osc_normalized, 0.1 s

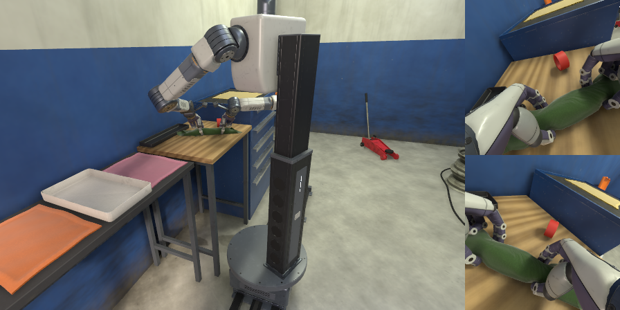R 465 -108 858, 19 22 -96, 78 -63 1, 37, tips 14 17 125, 24 67 126, 7 71 126, -10 40 66, -21 39 59. L 545 -12 858, -18 -23 -96, -78 63 0, 41, tips 15 -11 125, 24 -67 125, 7 -67 126, -10 -40 66, -21 -39 60. Base. Camera -636 848 1343, 66 -63 -41, -70 -72 -3

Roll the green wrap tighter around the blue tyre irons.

[0.000, 0.000, 0.000, 0.000, 0.000, 0.000, 0.95, 0.000, 0.010, -0.002, 0.000, 0.000, 0.000, 0.000, 0.000, 0.000, 0.000, 0.000, 0.000, 0.001, -0.005, -0.009, 0.000, 0.000, 0.000, 0.000, 0.000, 0.000, 0.73, 0.000, -0.048, -0.013, -0.002, 0.018, -0.005, -0.002, 0.019, -0.006, 0.000, 0.000, -0.006, 0.000, 0.000, 0.000, 0.000, 0.000, 0.000]
